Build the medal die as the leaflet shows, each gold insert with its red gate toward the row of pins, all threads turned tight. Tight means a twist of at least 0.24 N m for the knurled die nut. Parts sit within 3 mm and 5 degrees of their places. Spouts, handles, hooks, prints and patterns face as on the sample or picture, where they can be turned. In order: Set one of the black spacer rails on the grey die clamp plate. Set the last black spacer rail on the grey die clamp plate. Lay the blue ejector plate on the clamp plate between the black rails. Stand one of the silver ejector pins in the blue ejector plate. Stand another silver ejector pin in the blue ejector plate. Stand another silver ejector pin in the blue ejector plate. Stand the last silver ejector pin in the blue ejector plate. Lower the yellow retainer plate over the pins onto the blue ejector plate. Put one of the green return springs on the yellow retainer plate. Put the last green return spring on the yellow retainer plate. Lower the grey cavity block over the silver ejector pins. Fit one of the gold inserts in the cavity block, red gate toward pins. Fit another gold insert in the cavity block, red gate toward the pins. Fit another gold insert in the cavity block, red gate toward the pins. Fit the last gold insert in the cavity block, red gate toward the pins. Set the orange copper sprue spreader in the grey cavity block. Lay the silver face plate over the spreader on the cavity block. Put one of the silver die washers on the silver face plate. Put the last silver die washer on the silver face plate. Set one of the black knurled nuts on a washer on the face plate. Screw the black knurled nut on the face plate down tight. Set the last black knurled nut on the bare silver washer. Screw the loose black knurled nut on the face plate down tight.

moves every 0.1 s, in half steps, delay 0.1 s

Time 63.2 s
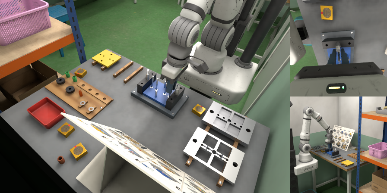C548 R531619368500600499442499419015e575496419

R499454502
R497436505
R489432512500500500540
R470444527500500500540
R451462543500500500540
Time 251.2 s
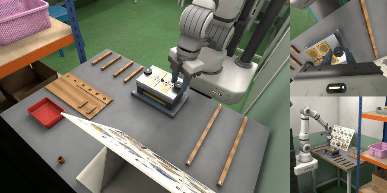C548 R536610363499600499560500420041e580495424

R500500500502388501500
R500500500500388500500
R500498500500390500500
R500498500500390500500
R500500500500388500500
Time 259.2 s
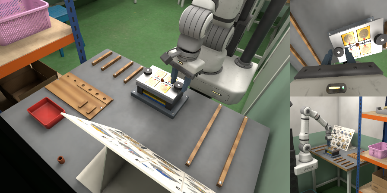C548 R536610364500600500435500576041e580495424

R500500500500608500500
R500500500500612500500
R500500500500612500500
R500500500500612500500
R500500500500610500500
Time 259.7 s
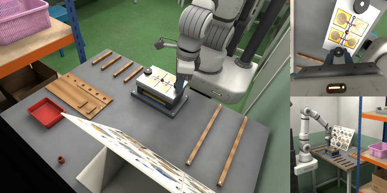C548 R536610364500600499524501597031e580495424

R500500500500610500500
R500500500500612500500
R500500500500612500500
R500500500500612500500
R500500500500612500500
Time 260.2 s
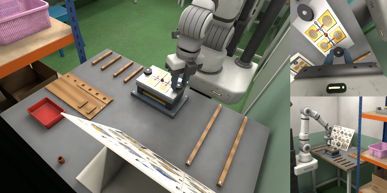C548 R536610364499600499596501528031e580495424

R500500500500612500500
R500500500500612500500
R500500500500612500500
R500500500500612500500
R500500500500612500500
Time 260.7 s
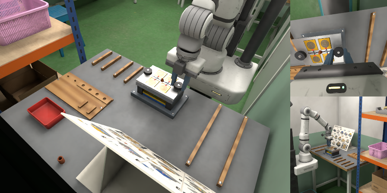C548 R536610364499600499572500431031e580495424

R500500500500612500500
R500500500500610500500
R500500500500610500500
R500500500500612500500
R500500500500612500500
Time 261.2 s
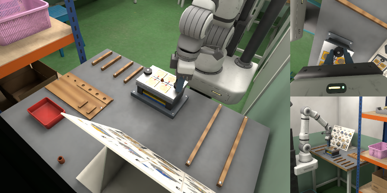C548 R536610364499600500477499403031e580495424

R500500500500612500500
R500500500500612500500
R500500500500612500500
R500500500500612500500
R500500500500612500500
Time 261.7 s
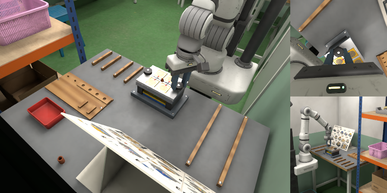C548 R536610364499600500404499471031e580495423

R500500500500596500510
R500500500500518500500
R500500500500436500500
R500500500500396500500
R500500500500388500500
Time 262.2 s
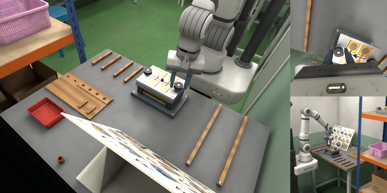C548 R536610364499600500400499508041e580495423

R500500500500388500500
R500500500500388500500
R500500500500388500500
R500500500500390500500
R500498500500390500500
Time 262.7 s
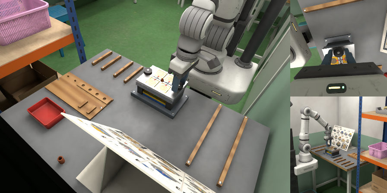C548 R536610364499600500443499418041e580495423

R500498500500388500500
R500500500500388500500
R500500500500388500500
R500500500500388500500
R500500500500390500500
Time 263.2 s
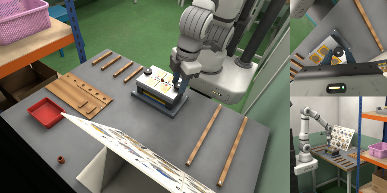C548 R536610363499600499543500410041e580495424

R500500500502390501500
R500500500502388501500
R500500500500388500500
R499500502500388500500
R500500500500388500500
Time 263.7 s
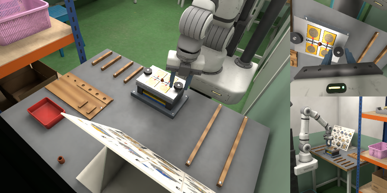C548 R536610363499600499600501491041e580495423

R500500500500388500500
R500498500500390500500
R500498500500390500500
R500500500500388500500
R500500500500388500500
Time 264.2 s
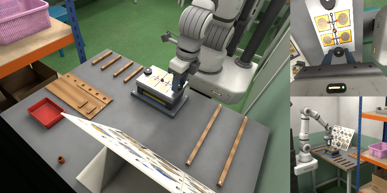C548 R536610364500600499558501582041e580495423

R500500500500388500500
R500500500500388500500
R500500500500388500500
R500500500500396500500
R500500500500436500500
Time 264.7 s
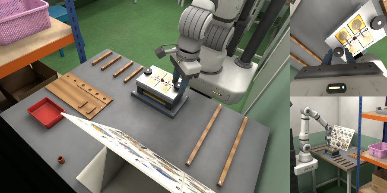C548 R536610364500600500457500591041e580495423

R500500500500478500500
hold
hold
R500500500500546500460
R500500500500592500500
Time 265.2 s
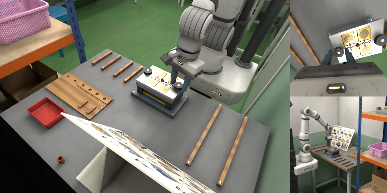C548 R536610363499600500434500575041e580495423

R500500500500610500500
R500500500500612500500
R500500500500612500500
R500500500500612500500
R500500500500612500500
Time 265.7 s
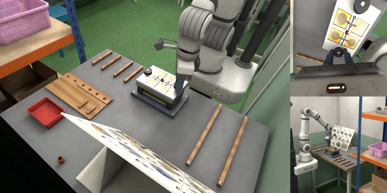C548 R536610364500600500523500597032e580495423

R500500500500612500500
R500500500500612500500
R500500500500612500500
R500500500500610500500
R500500500500610500500
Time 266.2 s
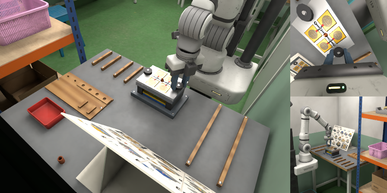C548 R536610364500600499596500528032e580495423

R500498500500612500500
R500498500500612500500
R500498500500612500500
R500498500500612500500
R500498500500612500500
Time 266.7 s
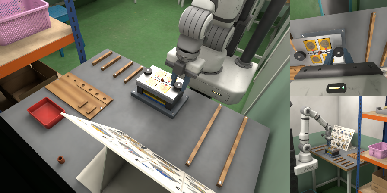C548 R536611364499600499573500431032e580495424

R500498500500612500500
R500498500500612500500
R500498500500612500500
R500498500500610500500
R500498500500610500500
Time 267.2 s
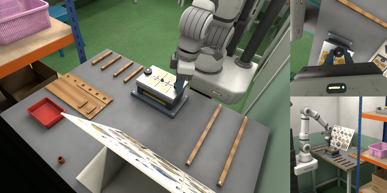C548 R536611364499600499477499403032e580495423

R500498500500612500500
R500498500500612500500
R500498500500612500500
R500498500500612500500
R500498500500612500500
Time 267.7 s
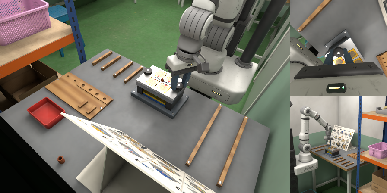C548 R536611364499600500404499471032e580495423

R500498500498596499510
R500498500498518499500
R500498500500436500500
R500500500500396500500
R500500500500388500500
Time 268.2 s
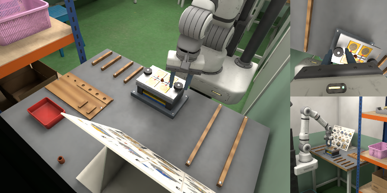C548 R536610364499600499400499508042e580495423

R500500500500388500500
R500500500500388500500
R500500500500390500500
R501500502500390500500
R502500501500388500500
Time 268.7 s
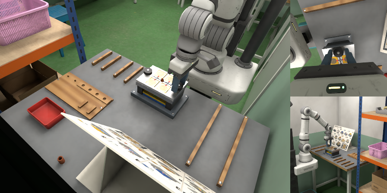C548 R536611363499600499443499418042e580495423

R500500500500388500500
R498500499500388500500
R500500500500388500500
R500500500500388500500
R500500500500388500500
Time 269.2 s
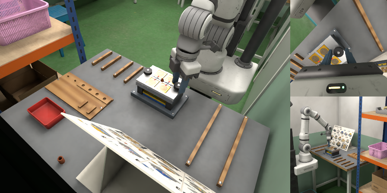C548 R536611364500600499543499410042e580495423

R500500500500390500500
R500500500500390500500
R500498500499388502500
R500498500499388502500
R502500501500388500500
